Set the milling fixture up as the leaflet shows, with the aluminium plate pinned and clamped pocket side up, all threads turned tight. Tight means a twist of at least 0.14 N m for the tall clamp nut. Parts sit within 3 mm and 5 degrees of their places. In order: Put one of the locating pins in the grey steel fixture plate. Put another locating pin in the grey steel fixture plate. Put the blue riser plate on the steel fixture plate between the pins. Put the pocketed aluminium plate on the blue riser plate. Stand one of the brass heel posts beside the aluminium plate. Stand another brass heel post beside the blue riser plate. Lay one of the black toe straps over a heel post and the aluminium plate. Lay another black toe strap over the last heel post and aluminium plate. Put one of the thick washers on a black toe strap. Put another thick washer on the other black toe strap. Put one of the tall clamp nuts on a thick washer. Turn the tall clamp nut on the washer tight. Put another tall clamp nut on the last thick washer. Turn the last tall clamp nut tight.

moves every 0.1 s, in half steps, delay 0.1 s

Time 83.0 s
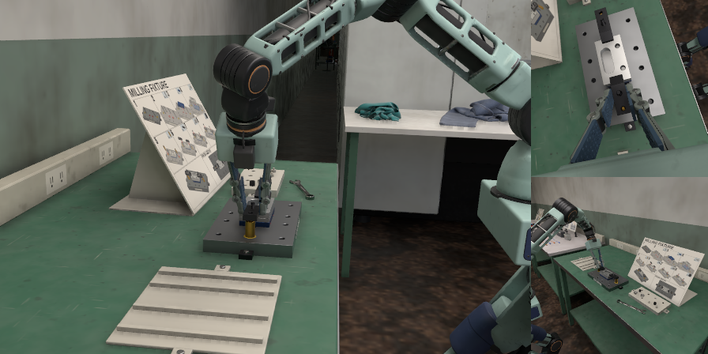C514 R496575502507587550599500488025e556479515

R500504500
hold
hold
R500500500
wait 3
R500500500500500500510
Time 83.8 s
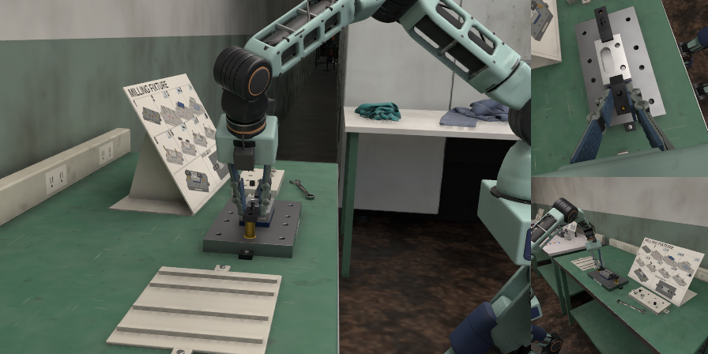C514 R496576502506587549599500488025e556479515

R500500500500500500508
hold
hold
R499494501
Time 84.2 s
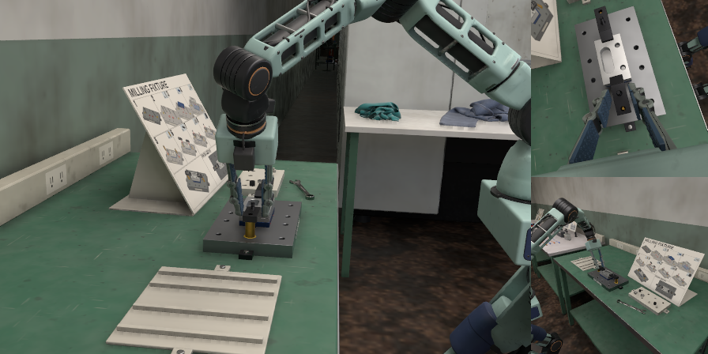C514 R496576502506587549599500488036e556479515

R502478504
R503462520500498500500
R506454552500492500500
R507460586499482501500
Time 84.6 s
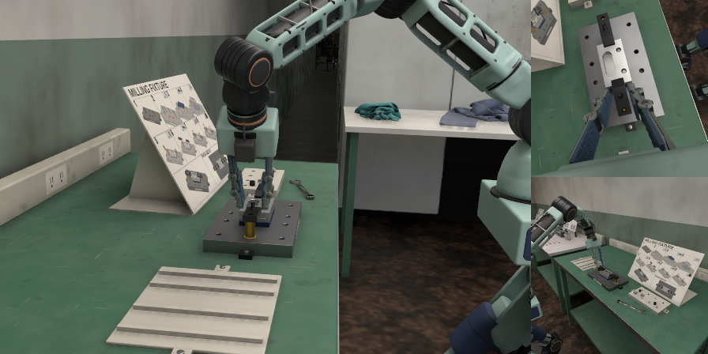C514 R496571504506587550599500488034e558477516

R510478609499470501500
R510494620499460499500e571454570
R511500623499456499500e574460570
R511498623499456499500
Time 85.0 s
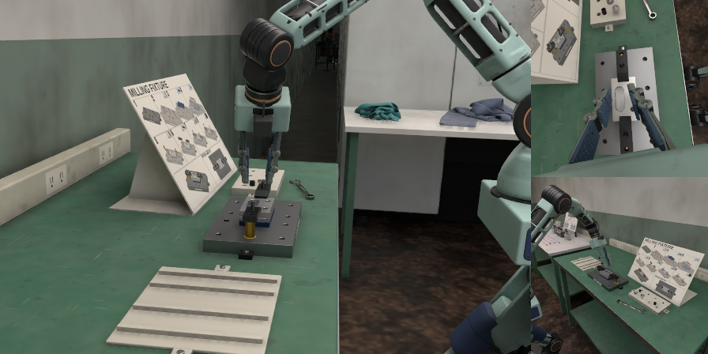C514 R498566523497587549600500506034e571466529

R510498620499454499500
R510498620499454499500
R512498624499454499500e575484552
R512500621497456500500e568494556
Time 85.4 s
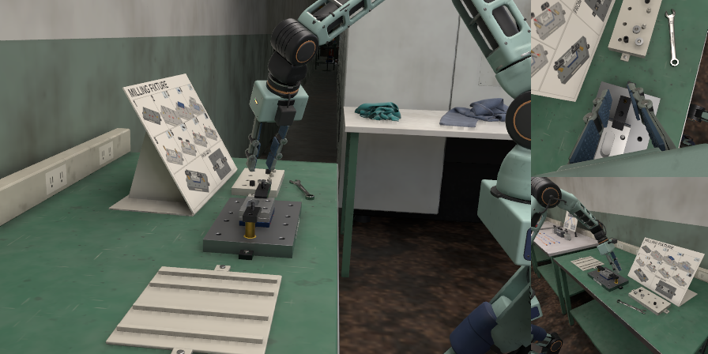C514 R501566553480588543590499544034e588459541

R510504620499458499500e558506561
R510518614500462500500e546518565
R507540592500474500500e523530560
R505554562500488500500
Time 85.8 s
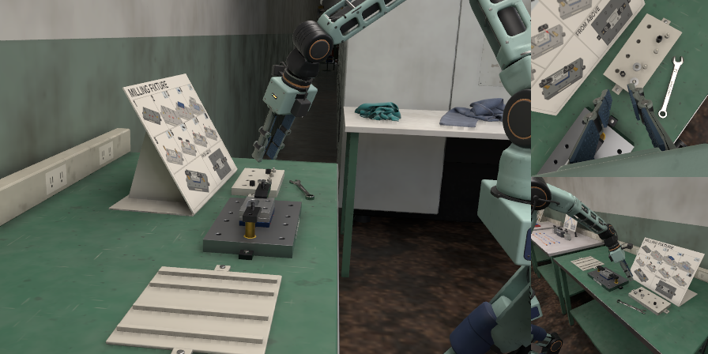C514 R503567576470589534574499567034e601460555

R502550532
R502534513
R500516500
hold
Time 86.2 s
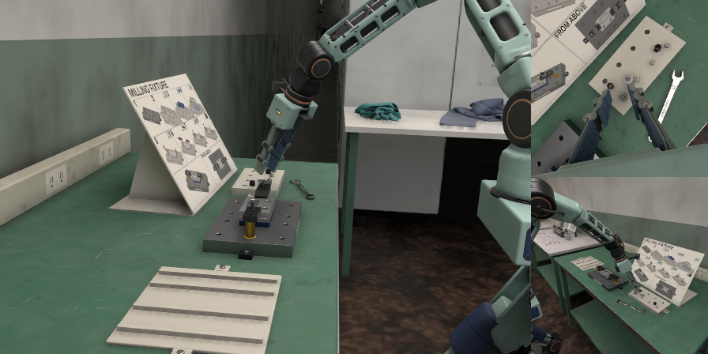C514 R504578588467589531568500573034e600466562

hold
R499512501
R500524503501498499500
R499526501
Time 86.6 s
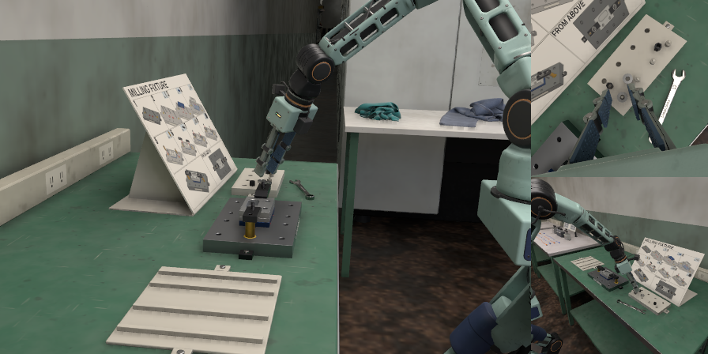C514 R504579588467589531568500573034e599466562

R500520500
R501512499
hold
R500500500
